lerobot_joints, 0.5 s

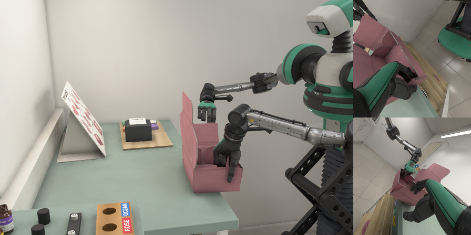R joints 19 68 -21 106 127 -53 -76, 452 -206 969, 22 44 -87, 19 86 48, 62, tips 15 12 125, 23 90 126, 6 88 125, -10 40 64, -21 39 58. L joints 62 40 -62 95 75 -80 -54, 500 129 905, 20 30 -93, 10 94 32, 5, tips 15 -38 123, 24 -58 125, 3 -57 122, -10 -43 56, -21 -41 51. Torso joints 286. Base. Camera 897 1092 1377, -22 -94 -25, -97 23 -1
{"right_j1.pos": 19.3, "right_j2.pos": 67.8, "right_j3.pos": -21.4, "right_j4.pos": 105.9, "right_j5.pos": 127.0, "right_j6.pos": -53.3, "right_j7.pos": -76.4, "right_grip.pos": 64, "right_thumb_x.pos": 15.2, "right_thumb_y.pos": 11.9, "right_thumb_z.pos": 125.3, "right_index_x.pos": 23.4, "right_index_y.pos": 89.7, "right_index_z.pos": 126.4, "right_middle_x.pos": 6.0, "right_middle_y.pos": 87.8, "right_middle_z.pos": 125.2, "right_ring_x.pos": -9.6, "right_ring_y.pos": 40.2, "right_ring_z.pos": 63.9, "right_little_x.pos": -21.1, "right_little_y.pos": 39.1, "right_little_z.pos": 57.7, "left_j1.pos": 62.3, "left_j2.pos": 40.0, "left_j3.pos": -61.5, "left_j4.pos": 95.2, "left_j5.pos": 74.8, "left_j6.pos": -79.7, "left_j7.pos": -53.6, "left_grip.pos": 5, "left_thumb_x.pos": 15.4, "left_thumb_y.pos": -38.1, "left_thumb_z.pos": 123.0, "left_index_x.pos": 24.2, "left_index_y.pos": -58.0, "left_index_z.pos": 124.6, "left_middle_x.pos": 3.3, "left_middle_y.pos": -57.2, "left_middle_z.pos": 121.7, "left_ring_x.pos": -9.8, "left_ring_y.pos": -42.9, "left_ring_z.pos": 55.9, "left_little_x.pos": -21.4, "left_little_y.pos": -41.5, "left_little_z.pos": 50.9, "t1.pos": 285.8, "forward.pos": 0.0, "left.pos": 0.0, "turn_left.pos": 0.0}

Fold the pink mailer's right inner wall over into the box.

{"right_j1.pos": 33.4, "right_j2.pos": 60.2, "right_j3.pos": -30.7, "right_j4.pos": 107.9, "right_j5.pos": 113.9, "right_j6.pos": -56.1, "right_j7.pos": -65.2, "right_grip.pos": 78, "right_thumb_x.pos": 14.8, "right_thumb_y.pos": 5.9, "right_thumb_z.pos": 124.7, "right_index_x.pos": 23.7, "right_index_y.pos": 91.8, "right_index_z.pos": 125.5, "right_middle_x.pos": 6.3, "right_middle_y.pos": 92.5, "right_middle_z.pos": 125.3, "right_ring_x.pos": -9.7, "right_ring_y.pos": 40.3, "right_ring_z.pos": 66.5, "right_little_x.pos": -21.2, "right_little_y.pos": 39.3, "right_little_z.pos": 59.5, "left_j1.pos": 62.5, "left_j2.pos": 39.7, "left_j3.pos": -61.9, "left_j4.pos": 94.9, "left_j5.pos": 74.2, "left_j6.pos": -80.1, "left_j7.pos": -53.4, "left_grip.pos": 0, "left_thumb_x.pos": 18.9, "left_thumb_y.pos": -72.4, "left_thumb_z.pos": 104.6, "left_index_x.pos": 21.0, "left_index_y.pos": -42.6, "left_index_z.pos": 117.7, "left_middle_x.pos": 4.9, "left_middle_y.pos": -42.7, "left_middle_z.pos": 113.0, "left_ring_x.pos": -10.0, "left_ring_y.pos": -43.2, "left_ring_z.pos": 56.3, "left_little_x.pos": -21.1, "left_little_y.pos": -41.5, "left_little_z.pos": 51.0, "t1.pos": 286.5, "forward.pos": 0.0, "left.pos": -0.1, "turn_left.pos": 0.0}
